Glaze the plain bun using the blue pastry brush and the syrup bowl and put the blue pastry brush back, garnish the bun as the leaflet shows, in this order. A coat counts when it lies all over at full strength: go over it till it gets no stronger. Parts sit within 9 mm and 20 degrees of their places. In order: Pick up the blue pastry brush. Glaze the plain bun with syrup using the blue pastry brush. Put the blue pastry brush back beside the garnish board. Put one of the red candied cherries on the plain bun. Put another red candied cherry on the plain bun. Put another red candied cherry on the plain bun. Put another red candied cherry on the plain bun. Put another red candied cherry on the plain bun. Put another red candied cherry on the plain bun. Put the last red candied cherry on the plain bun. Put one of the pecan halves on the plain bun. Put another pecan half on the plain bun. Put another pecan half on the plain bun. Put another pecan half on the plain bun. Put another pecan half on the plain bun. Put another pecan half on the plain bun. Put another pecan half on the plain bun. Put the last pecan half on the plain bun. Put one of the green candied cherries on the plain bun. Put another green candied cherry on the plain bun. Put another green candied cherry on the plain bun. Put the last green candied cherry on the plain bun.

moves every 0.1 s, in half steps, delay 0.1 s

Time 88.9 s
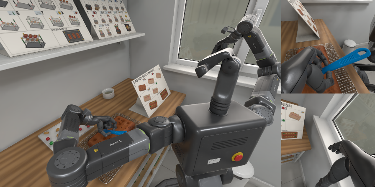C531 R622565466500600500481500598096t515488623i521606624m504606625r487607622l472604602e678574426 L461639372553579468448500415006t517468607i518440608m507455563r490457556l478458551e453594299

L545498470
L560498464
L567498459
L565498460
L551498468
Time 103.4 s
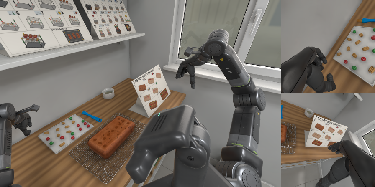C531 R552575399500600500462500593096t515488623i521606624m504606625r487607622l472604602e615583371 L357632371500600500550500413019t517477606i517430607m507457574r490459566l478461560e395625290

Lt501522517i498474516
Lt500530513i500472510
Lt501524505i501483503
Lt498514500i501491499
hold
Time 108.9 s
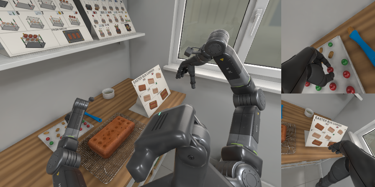C531 R553575399500600500462500593096t515488623i521606624m504606625r487607622l472604602e615583371 L392661416499600500591501459006t515468623i516439624m506457567r490460560l479459554e423631328

L580436492500504500500
L597440490498506501500
L603444490m500499498r499499499l500499499
L605452489499504498500
L607460488499506498500
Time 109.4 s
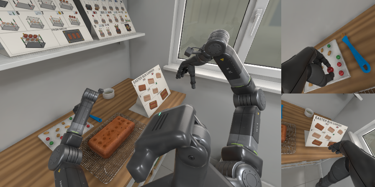C531 R553575399500600500462500593096t515488623i521606624m504606625r487607622l472604602e615583371 L412644414499600501590501456006t516468623i516439624m506456564r490459557l479459552e425628331

L610470489499506498500m500499499r500499499e526482519
L612478490499506498500e521468517
L611486488500506500500e519460518
L611492488500506500500e524462518
L611496488499504498500e532458521
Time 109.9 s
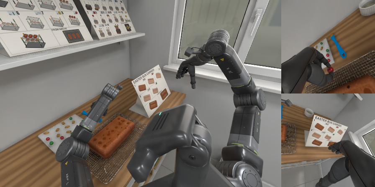C531 R553575399500600500462500593096t515488623i521606624m504606625r487607622l472604602e615583371 L441637412499600501587501452006t516468623i516439624m506455562r490458556l478458551e431622335

L610500489499504498500e535456519
L596510489499506498500e532464516
L577518491e528474513
L543524493e518488509
L518524496e505496502
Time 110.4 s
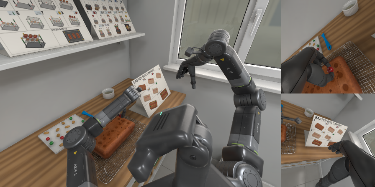C531 R553575399500600500462500593096t515488623i521606624m504606625r487607622l472604602e615583371 L468639410499600500585501448006t516468623i516439624m506455562r490458556l478458551e439613339

L501514497
hold
hold
hold
L498508496
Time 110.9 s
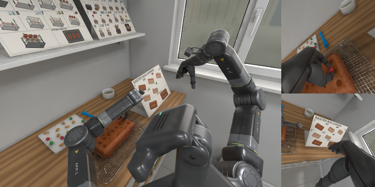C531 R553575399500600500462500593096t515488623i521606624m504606625r487607622l472604602e615583371 L470643409500600500585500448006t516468623i516439624m506455562r490458556l478458551e439613339

L498518496e495500498
L497518497e495494498
L497508497e497490499
L498502496
hold
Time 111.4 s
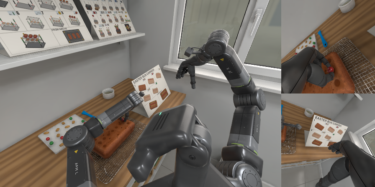C531 R553575400500600500462500593096t515488623i521606624m504606625r487607622l472604602e615583371 L470646409500600500585500448006t516468623i516439624m506455562r490458556l478458551e438612339

hold
hold
Lt500496499i501504499
L499496498t499500500i500501500e503488501
Lt500501500i500499500
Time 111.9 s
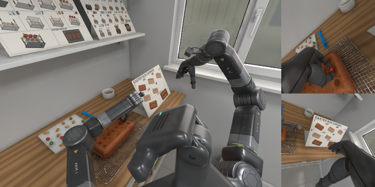C531 R553575399500600500462500593096t515488623i521606624m504606625r487607622l472604602e615583371 L470647409500600500585500448007t515468624i516439624m506455562r490458556l478458551e438612339

Lt500501500i500499500
L498494496t500502500i500498500
L498490496t500502500i500497500e503482501
L499478498t500509500i500491500m500501504r500501503l500501501e500466496
L495466498t500511500i499489500m500501506l501503503e502454495
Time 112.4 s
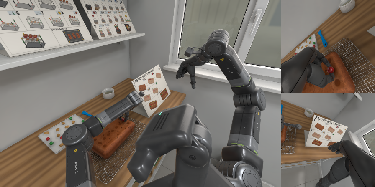C531 R553575400500600500462500593096t515488623i521606624m504606625r487607622l472604602e615583371 L470646409500600500585500448011t515471624i515436625m506455562r490458556l478458551e438609339

L470458496r500503505l501502505e486448484
L438458495m500500506r500501506l500501503e469456477
L412472495i500498500m500500506l500500502e453478469
L396488495498502501500t500501501r500499503l500500502e447494467
L390498496m500500503r500500502
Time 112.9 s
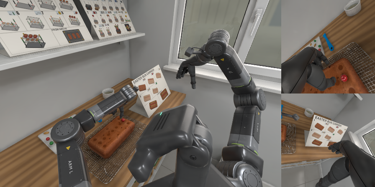C531 R553575399500600500462500593096t515488623i521606624m504606625r487607622l472604602e615583371 L459637409500600500585500448027t515482624i515425625m506456571r490460564l478461556e432599334

L393502497500500500500r500500502l500500502
L393506497
L392512495l500500502
L395522496l501500501
L396532495
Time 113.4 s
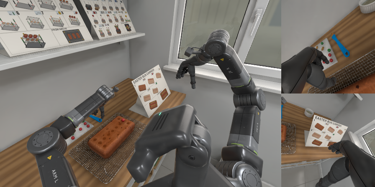C531 R553575399500600500462500593096t515488623i521606624m504606625r487607622l472604602e615583371 L431639409500600500585500447028t515483625i515424625m506456574r490460566l478461559e418601324

L401542495
L405550495
L415556497
L426560497
L454550497500502500500
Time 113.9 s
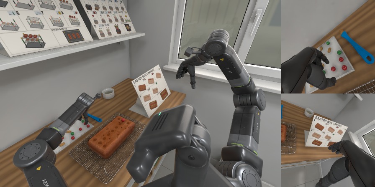C531 R553575399500600500462500593096t515488623i521606624m504606625r487607622l472604602e615583371 L405651408500600499585500447028t515483625i515424625m506456574r490460566l479461559e410609318

L479538497
L495518498
hold
hold
hold
